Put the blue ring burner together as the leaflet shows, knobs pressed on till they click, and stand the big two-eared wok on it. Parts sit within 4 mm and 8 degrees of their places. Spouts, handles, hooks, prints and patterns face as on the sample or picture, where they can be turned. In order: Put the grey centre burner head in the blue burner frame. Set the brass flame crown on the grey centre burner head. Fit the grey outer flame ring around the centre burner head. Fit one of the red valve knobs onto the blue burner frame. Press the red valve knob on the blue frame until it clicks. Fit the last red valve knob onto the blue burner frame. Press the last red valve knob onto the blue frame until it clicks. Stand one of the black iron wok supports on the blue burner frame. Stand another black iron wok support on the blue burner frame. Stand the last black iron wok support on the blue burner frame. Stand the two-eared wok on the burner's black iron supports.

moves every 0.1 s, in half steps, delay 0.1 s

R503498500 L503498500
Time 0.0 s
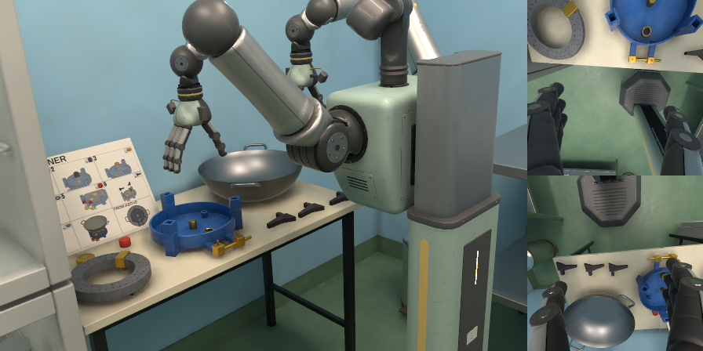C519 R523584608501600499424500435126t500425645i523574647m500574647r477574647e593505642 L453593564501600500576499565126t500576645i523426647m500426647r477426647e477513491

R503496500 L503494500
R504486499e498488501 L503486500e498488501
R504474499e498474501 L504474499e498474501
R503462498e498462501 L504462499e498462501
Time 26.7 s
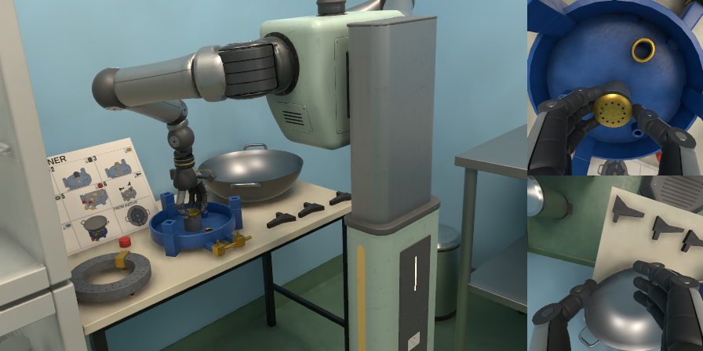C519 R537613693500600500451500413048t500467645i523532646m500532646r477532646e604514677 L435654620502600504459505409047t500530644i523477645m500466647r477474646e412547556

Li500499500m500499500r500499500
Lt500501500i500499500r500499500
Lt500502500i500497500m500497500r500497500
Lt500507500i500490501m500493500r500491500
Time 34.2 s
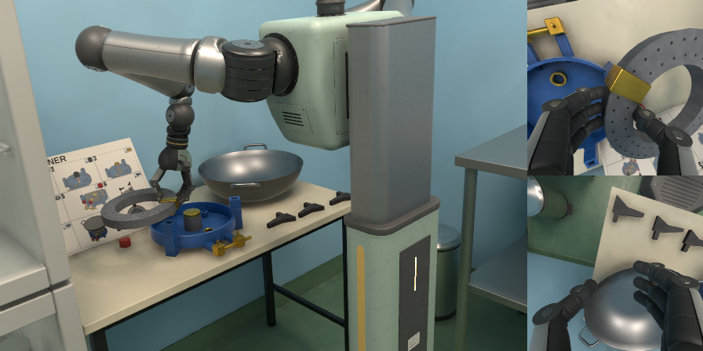C519 R537613693500600500451500413048t500467645i523532646m500532646r477532646e605514676 L429632597478597493409478464032t500527645i523480646m500477645r477479645e410523551

L568490535496552515500e539490576
L569492533496554515500e543492575
L571494535496554515500e545494571
L565508534498552514500e545502568
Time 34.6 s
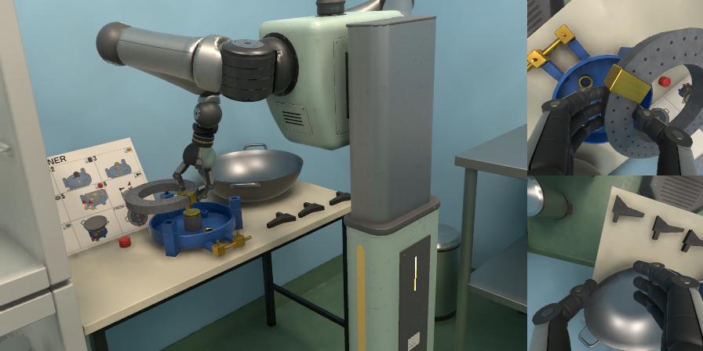C519 R537614693500600500451500413048t500467645i523532646m500532646r477532646e605514677 L443632606472596502404472503032t500527645i523480646m500477645r477479645e417522565

L560526530501546514500e543516562
Re494498502 L540552520501530512500e532536551
L520572507502514509500e522552533
L504562499
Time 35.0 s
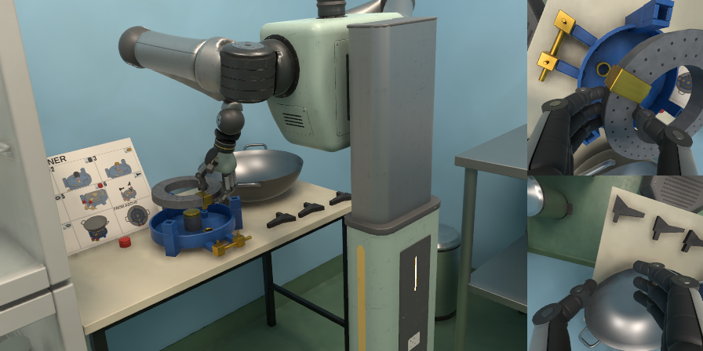C519 R537614693500600500451500413048t500467645i523532646m500532646r477532646e605515676 L455639613470595511412468534032t500527645i523480646m500477645r477478645e426528577

L502542496502500506500
L499514498
hold
hold
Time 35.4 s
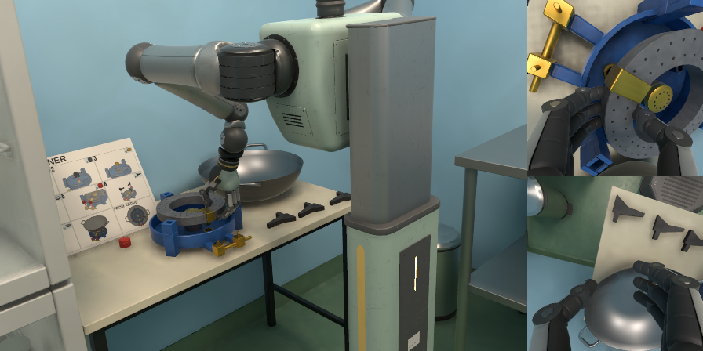C519 R537613693500600500451500413048t500467645i523532646m500532646r477532646e605515676 L456651613470595511412468536033t500527645i523480646m500477645r477478645e427536580

hold
hold
L499492496506500508500
L501496494505498506500
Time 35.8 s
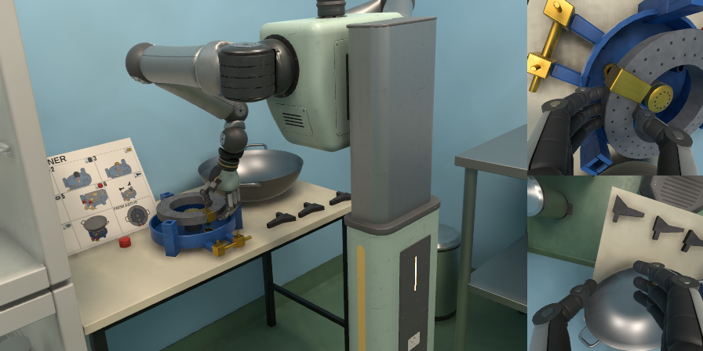C519 R537614693500600500451500413048t500467645i523532646m500532646r477532646e605515676 L456651614470595511412468536033t500527645i523480646m500477645r477478645e427536579

L501506494505496504500
L499514496506494501500
L499514496503496498500
L498508497499500496500
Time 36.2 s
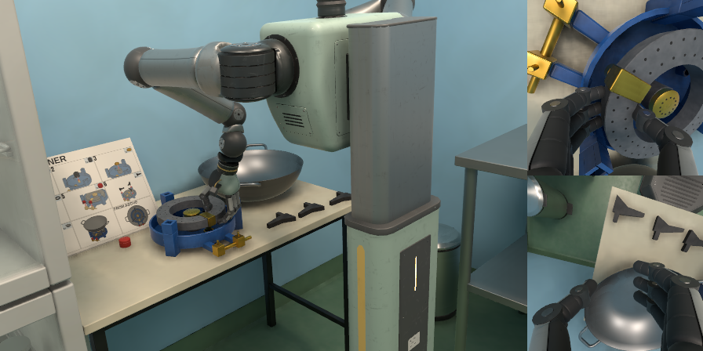C519 R537614693500600500451500413048t500467645i523532646m500532646r477532646e605515676 L456654613472595512410470533033t500527645i523480646m500477645r477478645e426538578

L498500497497500492500
L499496498498500494500
hold
hold
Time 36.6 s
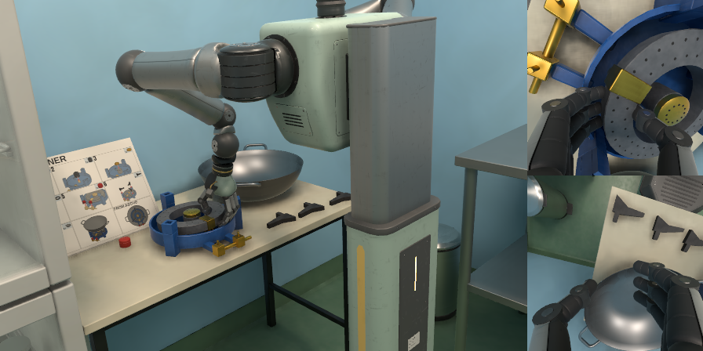C519 R537613693500600500451500413048t500467645i523532646m500532646r477532646e605515676 L455656613480598509408478534032t500527645i523480646m500477645r477478645e422539574

L502494496499498498500t500463481i500518494m500517495r500519494
L500496497497498492500t500468485i500515496m500514497r500516496
L498498497496500488500t500471487i500513496m500512497r500514496
L499500496497500485500t500474489i500513496m500512497r500514496
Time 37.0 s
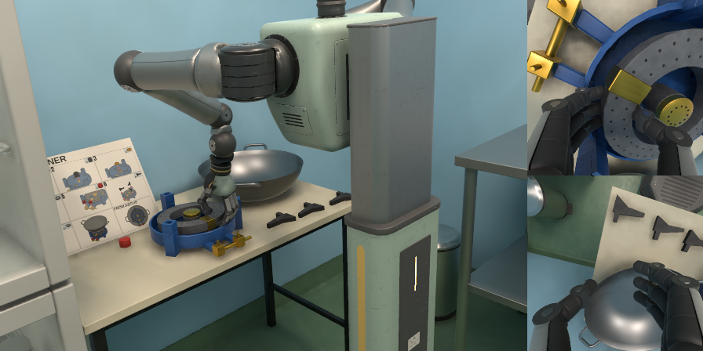C519 R537614693500600500451500413048t500467645i523532646m500532646r477532646e605515676 L455657613485599507407483534033t500526644i523479646m500476646r477477647e421540573

L499500496495498484500t500477491i500513496m500512497r500514496
L499500496495498486500t500479492i500513496r500513496
L499500496497500492500t500480493i500512496m500511497
Lt500481494
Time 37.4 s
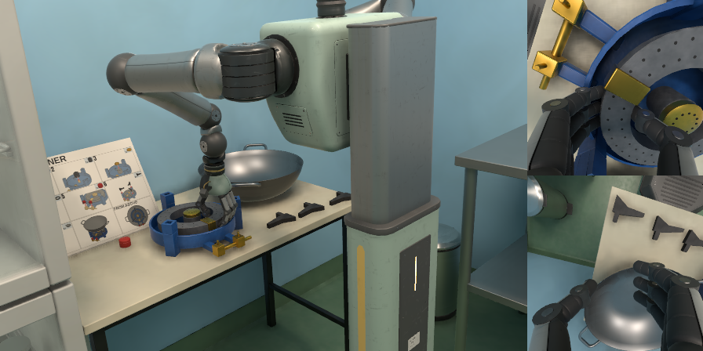C519 R537613693500600500451500413048t500467645i523532646m500532646r477532646e605515676 L455657613496600503406495534032t500525644i523479647m500476647r477477647e418540568

Lt500482494r500512496
Li500511497
L500504497500500493500t500487496i500509498m500508498r500509497
L498502497t500495499i500503499m500503499r500503499
L498498497500502497500t500501500i500499500m500499500r500499500
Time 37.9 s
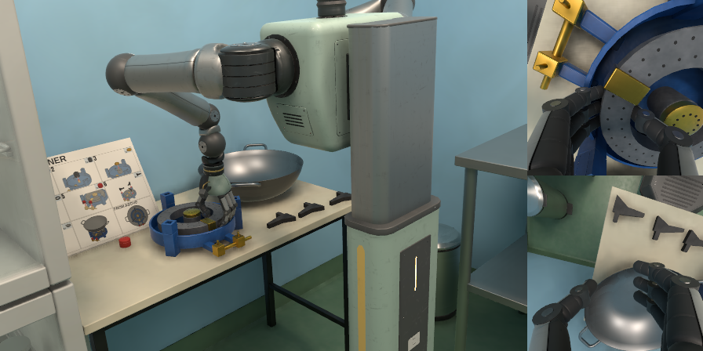C519 R537614693500600500451500413048t500467645i523532646m500532646r477532646e605515676 L455658613498600503406497535032t500525644i523479647m500476647r477477647e417541567

hold
L499498498500502500500t500501500i500499500m500499500r500499500
Lt500501500m500499500r500499500
L500498497t500503500i500497500m500497500r500497500
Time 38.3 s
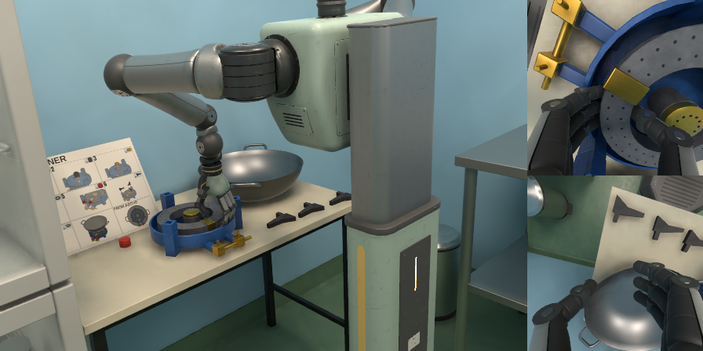C519 R537614693500600500451500413048t500467645i523532646m500532646r477532646e605515676 L455658613499600503407498536035t500527644i523477647m500474647r477476647e417541566

Lt500503500i500496499m500496500r500496500
Lr500496500
Lt500501500i500496500r500496500
Lt500499500m500497500
L502496496t500498500m500497500
L502484496r500497500
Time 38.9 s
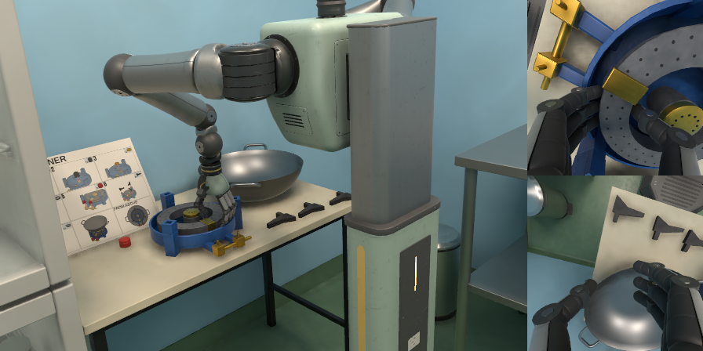C519 R537614693500600500451500413048t500467645i523532646m500532646r477532646e605515676 L454657613499600503407498536040t500530644i523475646m500472646r477473647e416541566

L498468497t500501500i500495500m500496500r500495500
L480450497501494502500t500504500i500493500r500495500e492464486
L461442494500486500500t500504501i500496500r500497500e484454472
L428446493499476498500t500504501r500499500
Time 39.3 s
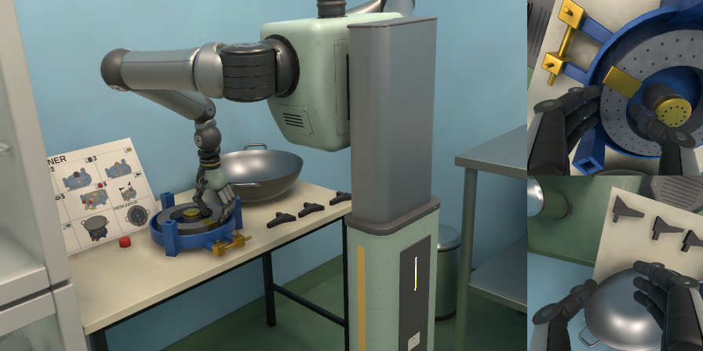C519 R537614693500600500451500413048t500467645i523532646m500532646r477532646e605515676 L453651613499600503406498534044t500530644i523470646m500468646r477469647e415536564

L400456492499466498500m500501500
R500500497500500500500 L386470490499462498500
L383482489499462498500
R500498497 L381496491499462498500
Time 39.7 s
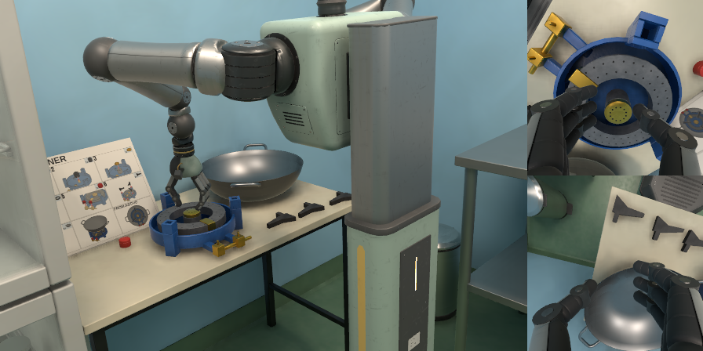C519 R537614693500600500451500413048t500467645i523532646m500532646r477532646e605514677 L433642612499600502401499512047t500533645i523468646m500468646r477468647e410530552

L381506491500462500500
L384520491498462501500e496516491
L387532491497462500500e502524509
L398546493499464498500e502538516
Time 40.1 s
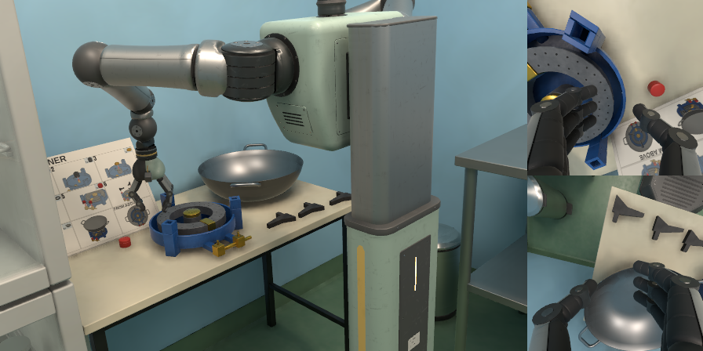C519 R537614693500600500451500413048t500467645i523532646m500532646r477532646e605515676 L407643610500600501401500483047t500533645i523468646m500468646r477468647e407532546

L412554495500466500500e505548524
L438548494501474502500e507542522
Re494498502 L462530496501484502500e507528517
L482514496501492502500
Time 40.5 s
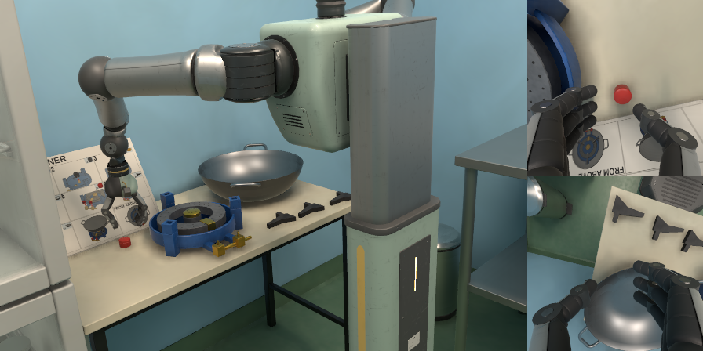C519 R537614693500600500451500413048t500467645i523532646m500532646r477532646e605514676 L388654608501600500409501460047t500533645i523468646m500468646r477468647e408540549

hold
hold
hold
L502510499
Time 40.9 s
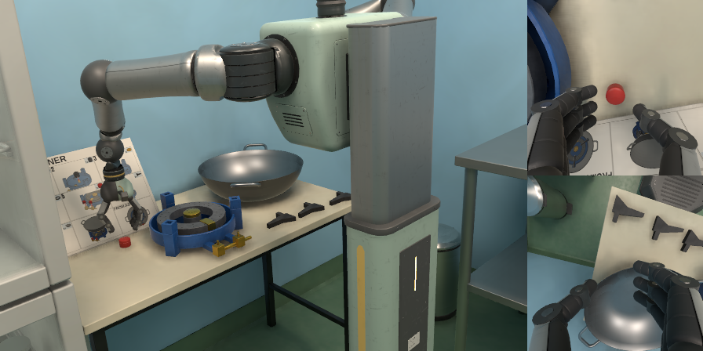C519 R537613693500600500451500413048t500467645i523532646m500532646r477532646e605515676 L385656608500600500410500456047t500533645i523468646m500468646r477468647e408542549

L500524500498500501500
L500534500
L501536502t500498500i500502500m500501500r500502500
L502532499t500495500i500505500m500505500r500505500
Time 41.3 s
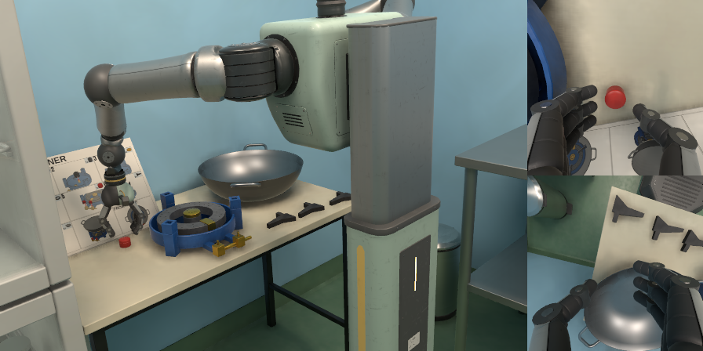C519 R537614693500600500451500413048t500467645i523532646m500532646r477532646e605515676 L385661608500600500410500456047t500533645i523468646m500468646r477468647e409545552

L502526499t500491500i500508500m500508500r500508500
L500514497t500493500i500510500m500510500r500510500
Lt500495500i500505500m500505500r500505500
Lt500495500i500505500m500504500r500505500
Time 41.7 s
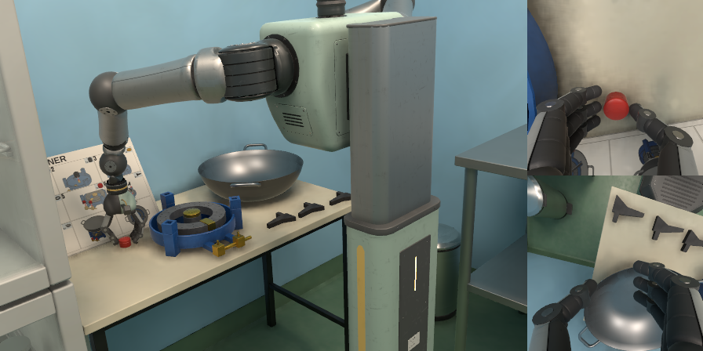C519 R537614693500600500451500413048t500467645i523532646m500532646r477532646e605515676 L385667608500600500410500456034t500527645i523475647m500476646r477475647e411549554

L502498499t500494498i500501499m500502499r500501499
L502496499t500489496i500504498m500506498r500504498
L502482499t500485494i500506498m500509497r500506498
L506466495500502500500t500487496i500505499m500510497
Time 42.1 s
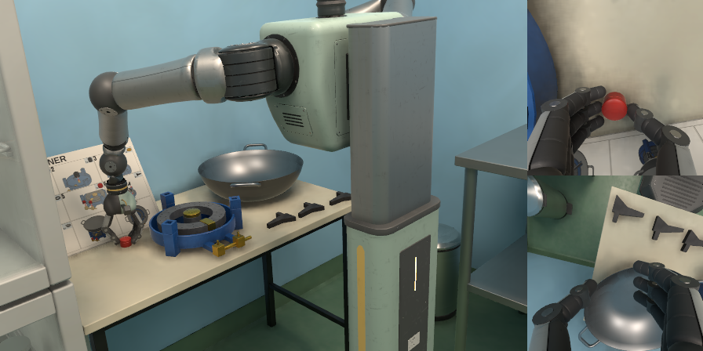C519 R537614693500600500451500413048t500467645i523532646m500532646r477532646e605515676 L385666608500600500410499456030t500523644i523480646m500476647r477479646e411549553

L528448487500508500500i500504499m500514496r500505499
L551436478500516500500i500503500m500516496
Re494502502 L569424469500522500500t500490497m500517496e484440457
L579420466500526500500i500502500
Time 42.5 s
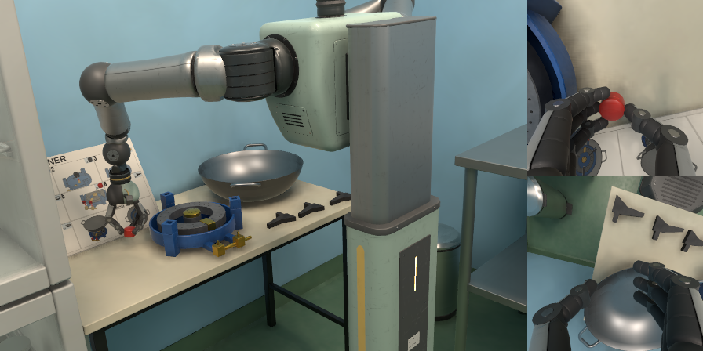C519 R537614693500600500451500413048t500467645i523532646m500532646r477532646e605515676 L391656606499600500407499462029t500520643i523485644m500474647r477485644e407541547

L585416464497528500500
L588420465497530500500t500491497m500515496
L594432463499532498500t500492498i500499500m500513497r500500501
L602450460499532498500t500493498r500499501
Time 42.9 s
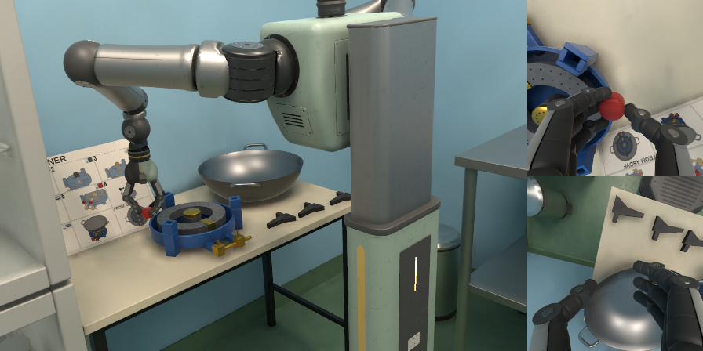C519 R537613693500600500451500413048t500467645i523532646m500532646r477532646e605515676 L409639600499600500402499482028t500520644i523486645m500474647r477486644e405529537

L608482458499532498500t500494499e503486500
L610514456499532498500t500495499i500498501m500512497r500499500e504500519
L605542460499532498500t500496499m500511497r500498500
L600558461499530498500t500496499i500498501m500510498
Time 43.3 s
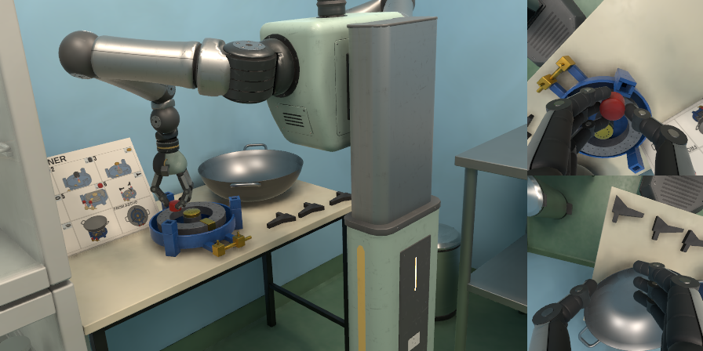C519 R537613693500600500451500413048t500467645i523532646m500532646r477532646e605515677 L432634591499600500400499506029t500521644i523485645m500474647r477485645e405525535

L595562464499528498500t500497500i500498501m500509498r500498501
L588558465499526498500t500497499
L567542473500518500500t500497499
L544526482500512500500t500497499i500499500m500508498r500499500e508524531
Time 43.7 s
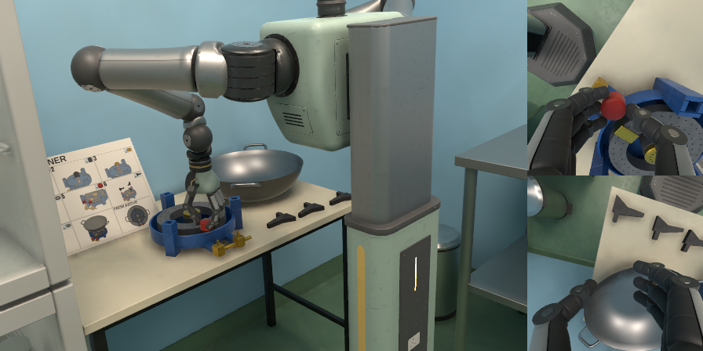C519 R537614693500600500451500413048t500467645i523532646m500532646r477532646e605515677 L453647584499600498404500528030t500522645i523483646m500475647r477483646e407535545

L520512490t500498499i500498500m500507498r500499500e503508515
Re497504500 L505504496e501500504
Lt500496499i500499500m500509498
R500496497 Lt500493498i500502500m500510498r500501500
